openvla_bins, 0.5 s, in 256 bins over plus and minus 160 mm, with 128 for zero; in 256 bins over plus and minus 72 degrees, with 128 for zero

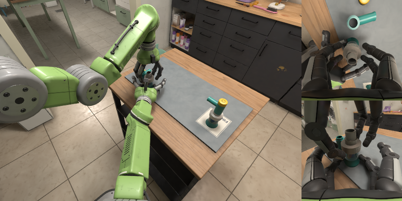R -8 -85 723, 12 -58 80, 99 10 -8, 126, tips 18 -75 147, 18 72 147, -18 26 150, -18 -27 150. L -10 -108 708, 1 69 73, 88 -35 32, 49, tips 18 33 146, 18 -31 146, -18 -32 146, -18 33 147. Base. Camera 528, 0 -67 -75

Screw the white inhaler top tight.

128 128 128 128 128 128 255 128 128 128 128 128 128 128 128 128 128 128 128 128 129 127 128 71 64 95 128 128 128 128 129 129 128 128 128 128 128 128 128 128 128
